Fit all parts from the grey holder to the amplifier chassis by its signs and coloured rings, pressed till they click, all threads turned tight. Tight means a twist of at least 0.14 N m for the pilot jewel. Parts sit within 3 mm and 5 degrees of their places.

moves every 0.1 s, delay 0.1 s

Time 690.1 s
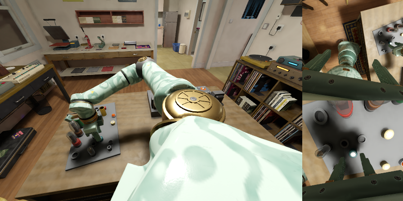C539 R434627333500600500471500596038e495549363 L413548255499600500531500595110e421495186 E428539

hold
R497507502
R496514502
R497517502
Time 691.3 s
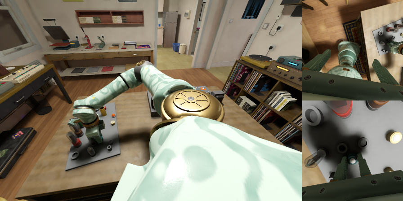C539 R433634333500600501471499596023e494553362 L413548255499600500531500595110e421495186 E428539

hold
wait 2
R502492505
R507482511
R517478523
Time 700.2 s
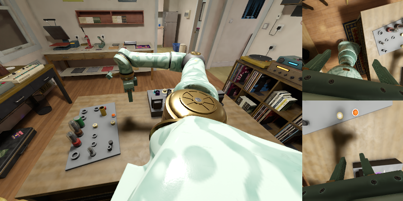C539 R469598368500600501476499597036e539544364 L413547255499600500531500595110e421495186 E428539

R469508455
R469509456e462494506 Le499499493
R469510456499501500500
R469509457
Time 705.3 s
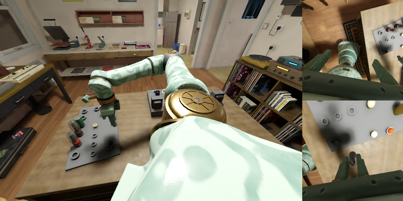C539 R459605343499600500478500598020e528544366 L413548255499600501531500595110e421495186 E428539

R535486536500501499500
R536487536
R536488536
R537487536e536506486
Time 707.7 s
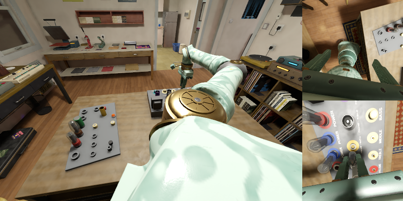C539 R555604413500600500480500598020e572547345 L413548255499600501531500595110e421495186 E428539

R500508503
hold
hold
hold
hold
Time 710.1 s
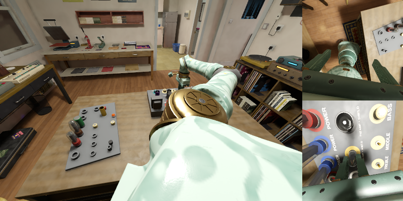C539 R553616414500600500480500598020e570553347 L413547255499600501531499595110e421495187 E428539

hold
hold
hold
R499509503
R499506503
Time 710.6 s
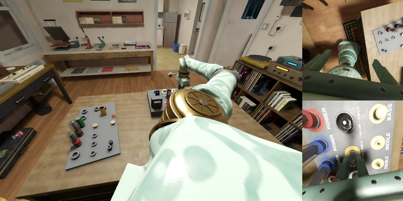C539 R553616414500600500480500598020e570553347 L413548255499600501531500595110e421495187 E428539

R498503503
R498500503
hold
hold
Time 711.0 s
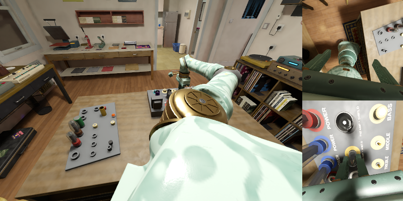C539 R554616413500600500480500598020e571553346 L413547255499600500531500595110e421495186 E428539

hold
R498500503500500500513
hold
hold
hold
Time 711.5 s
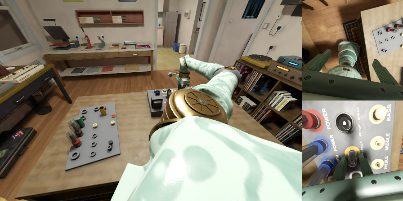C539 R553616413499600500480500598033e571553346 L413547255499600500531500595110e421495186 E428539

R500496501
R499485501
R495473500
R489462499e506485496
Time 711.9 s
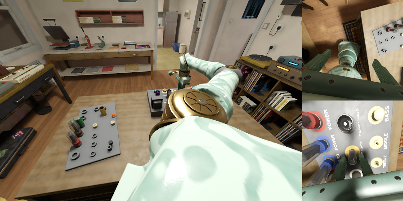C539 R553612413499600500480500598033e571551346 L413547255499600500531500595110e421495186 E428539

R478461496
R465469493
R455482491
R449496489
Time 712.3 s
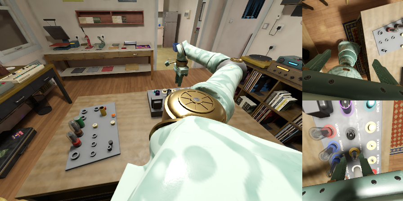C539 R541595410500600501480499598033e570544347 L413547255499600500531500595110e421495186 E428539

R447504488e491504508
R447506488500499500500e488507510
R447506488e484506512
R447507488
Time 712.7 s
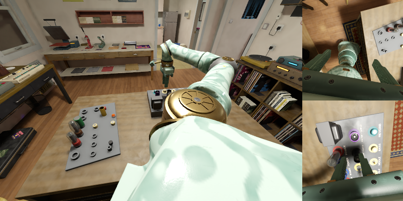C539 R521596405500600501480499598033e566546351 L413548255499600500531500595110e421495186 E428539

R448507488
R447506488
R448506488499500501511
R448506488
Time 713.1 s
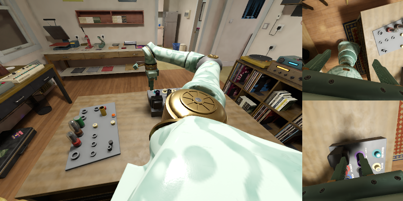C539 R495597398500600501480499598033e551545359 L413547255499600500531500595110e421495186 E428539

R448506488500499500500
R447507488
R447508488
R448508488
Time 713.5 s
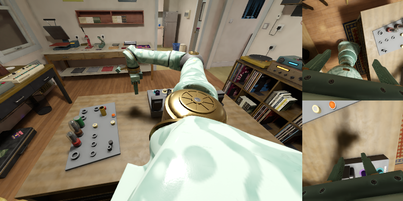C539 R475599393501600500479500598044e539545364 L413547255499600500531500595110e421495186 E428539

R448508488e461496506
R448509488e458495503
R448510488
R448512488
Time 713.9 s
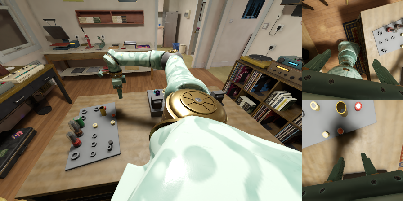C539 R449603386501600500479500598044e514543367 L413547255499600500531500595110e421495186 E428539

R450515489500499501500
R453518490
R462520492
R475521496
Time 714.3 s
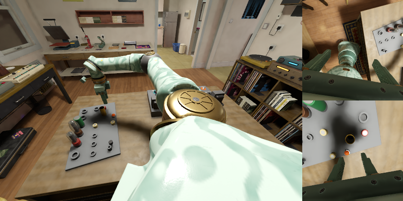C539 R428610381500600500478500598044e495546363 L413547255499600500531500595110e421495186 E428539

R487518499
R495511501
R499505503
hold
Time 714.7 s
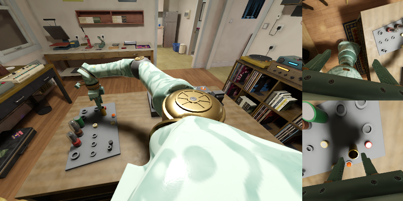C539 R423615380500600500478500598044e491549361 L413547255499600500531500595110e421495186 E428539

R499502502
hold
hold
R498508502
R497515503
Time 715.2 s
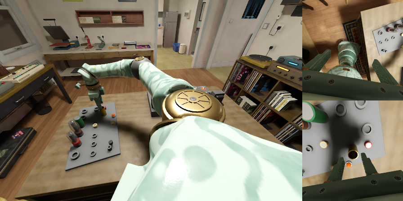C539 R423616380500600500478500598044e491549361 L413547255499600500531500595110e421495186 E428539

R498520503
R498522502
R499520502
R499516501
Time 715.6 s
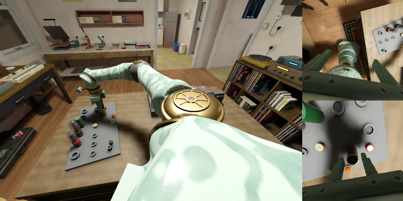C539 R423624380500600500478500598044e489553360 L413547255499600500531500595110e421495186 E428539

R499510501
R499505502
hold
hold
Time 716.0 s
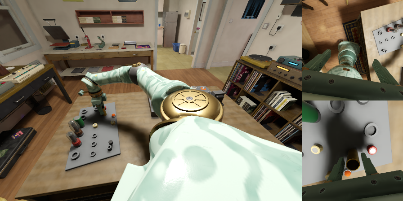C539 R423627380500600500478500598044e489554360 L413547255499600501531500595110e421495186 E428539

R499502502500500500460
R499502502500500500460
R499502502500500500460
R499501502500500500490
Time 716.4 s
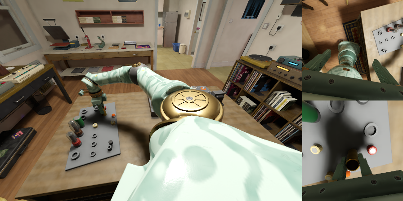C539 R423627380499600501478499598029e489555360 L413547255499600500531500595110e421495186 E428539

R499501502500500500490
R498502501499500499490
R498502501
R499502502500500500500
hold
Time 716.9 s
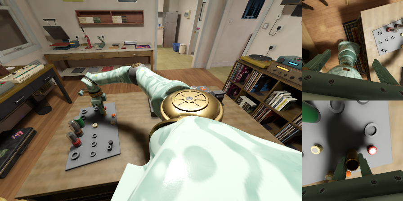C539 R423627380500600500478500598029e489555360 L413547255499600500531500595110e421495186 E428539

hold
hold
hold
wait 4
R501492502
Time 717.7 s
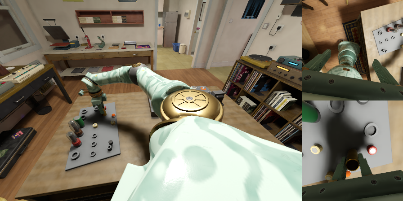C539 R423628380500600500478500598029e489555360 L413547255499600500531500595110e421495186 E428539

R505480504
R516472507
R528468509
R537470512
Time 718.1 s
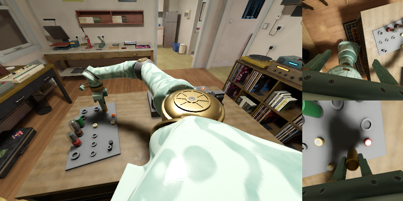C539 R430616382499600501478499598029e498548364 L413547255499600501531500595110e421495186 E428539

R543475513
R546480514
R548483514
R548485514
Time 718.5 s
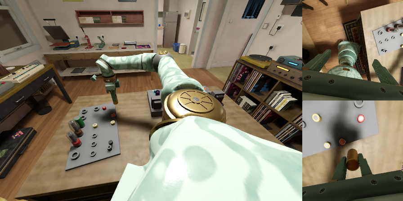C539 R450605387499600501478499598029e519544367 L413547255499600500531500595110e421495186 E428539

R548486515
R549487515500501499500
R550488515
R550489515
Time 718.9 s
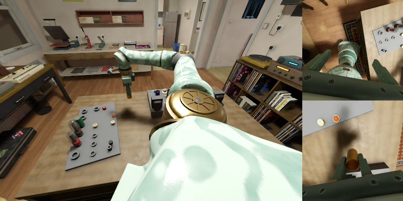C539 R470600392499600501479499598029e533544365 L413547255499600501531500595110e421495186 E428539

R550490515
R550491515
R550492515e534504486
R550492515
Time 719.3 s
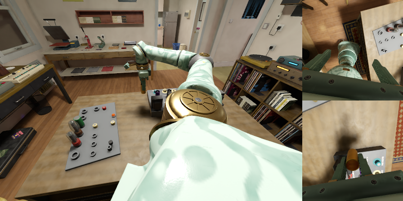C539 R495594398499600501479499598029e553546359 L413547255499600501531500595110e421495186 E428539

R549492515499501500500
R550493515
R550494515e525499483
R550496515500500499500
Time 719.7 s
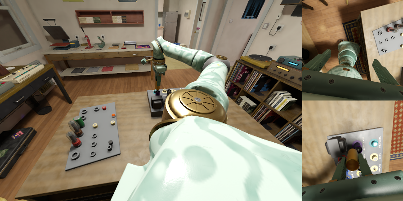C539 R515591403499600500480500598029e562545354 L413547255499600501531500595110e421495186 E428539

R550497515
R550499515
R549502515e516497486
R547507515e512501490
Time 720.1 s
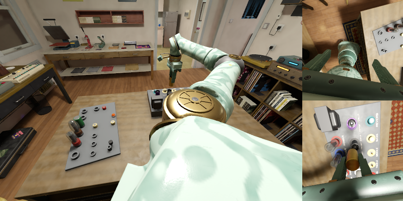C539 R540589409499600500480500598029e571543347 L413547255499600501531500595110e421495186 E428539

R542513513
R529519510
R515520506
R505515504
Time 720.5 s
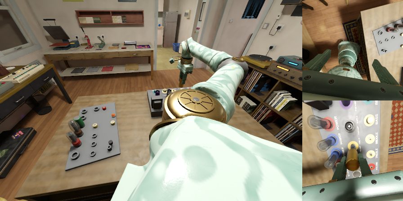C539 R553595413500600500480500598029e572544346 L413547255499600501531500595110e421495186 E428539

R501508503
R499503502500501500500
hold
hold
